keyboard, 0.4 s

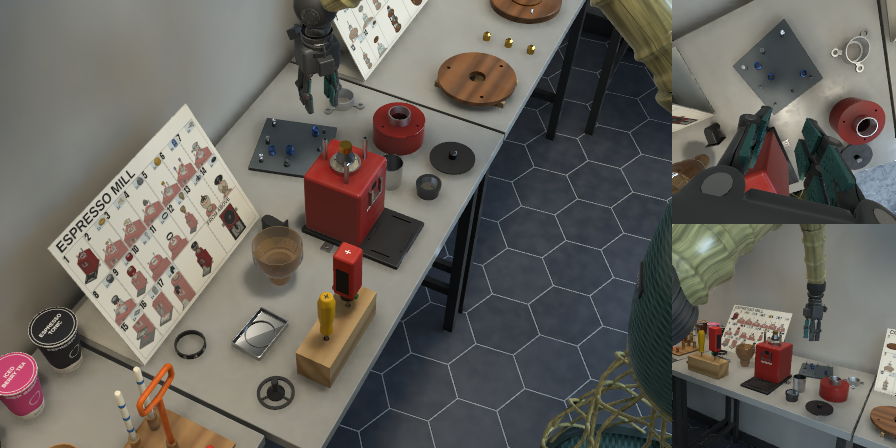R -42 1245 1442, 0 100 1, 92 -1 40, 42. Base. Camera 1452, 0 75 66, 100 0 0

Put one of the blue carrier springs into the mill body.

> a15 f31 w45 q21
